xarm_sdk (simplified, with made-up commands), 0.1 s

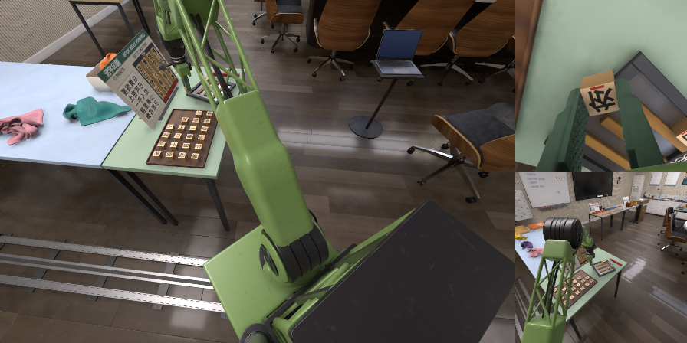R 963 -85 71, 0 0 -100, 100 -4 0, 27. Base. Camera -1 153 669, 47 -33 -82, -57 -82 0
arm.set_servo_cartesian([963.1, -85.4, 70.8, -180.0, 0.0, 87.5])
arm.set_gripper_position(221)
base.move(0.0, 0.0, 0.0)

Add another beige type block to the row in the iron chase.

arm.set_servo_cartesian([986.4, -115.0, 69.8, -180.0, 0.0, 97.0])
arm.set_gripper_position(172)
base.move(0.1, 0.0, 0.0)
